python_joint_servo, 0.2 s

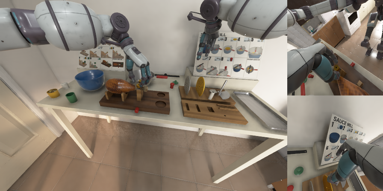R joints 147 45 -94 82 65 -99 81, 890 -368 241, -1 -1 -100, 64 -77 0, 59, tips 21 4 153, 21 112 155, 9 54 93. L joints 147 34 -103 89 141 -77 -71, 709 30 155, 0 2 -100, 51 86 2, 34, tips 21 -31 153, 34 -85 154, 9 -85 154. Torso joints 279. Base. Head 0 36. Camera 267 1 392, 80 0 -60, 0 -100 0
right.servo_j([2.566, 0.789, -1.647, 1.433, 1.142, -1.731, 1.408])
right.gripper.move(0.059)
right.move_thumb(0.021, 0.004, 0.153)
right.move_index(0.021, 0.112, 0.155)
right.move_middle(0.009, 0.054, 0.093)
left.servo_j([2.561, 0.586, -1.792, 1.554, 2.457, -1.338, -1.244])
left.gripper.move(0.034)
left.move_thumb(0.021, -0.031, 0.153)
left.move_index(0.034, -0.085, 0.154)
left.move_middle(0.009, -0.085, 0.154)
torso.move(0.279)
base.move(0.000, 0.000, 0.000)
head.move(-0.001, 0.637)

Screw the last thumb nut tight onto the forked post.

right.servo_j([2.565, 0.789, -1.648, 1.432, 1.141, -1.730, 1.408])
right.move_thumb(0.022, 0.004, 0.153)
right.move_middle(0.009, 0.054, 0.092)
left.servo_j([2.669, 0.687, -1.905, 1.732, 2.365, -0.996, -0.808])
left.move_index(0.034, -0.086, 0.155)
head.move(0.001, 0.637)
